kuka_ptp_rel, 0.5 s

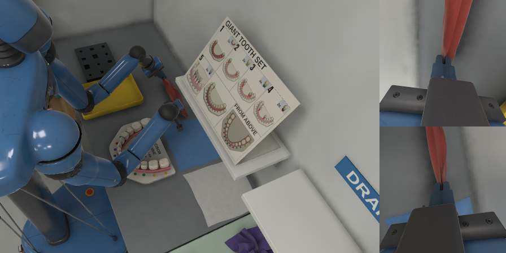R joints -31 19 90 17 -64 -73, 581 154 84, 46 58 -67, 82 1 57, 4. L joints 21 11 106 12 -84 -108, 588 362 79, 58 1 -82, -82 -1 -58, 4. Torso joints 613. Base. Camera 163 -695 1252, 30 50 -81, 92 -38 10

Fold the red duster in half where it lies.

R: PTP_REL {A1 0.89, A2 2.26, A3 -4.49, A4 4.86, A5 -8.93, A6 4.92}
R: GRIP(5.9)
L: PTP_REL {A1 -1.09, A2 3.16, A3 -4.88, A4 -4.51, A5 -11.20, A6 0.71}
L: GRIP(5.2)
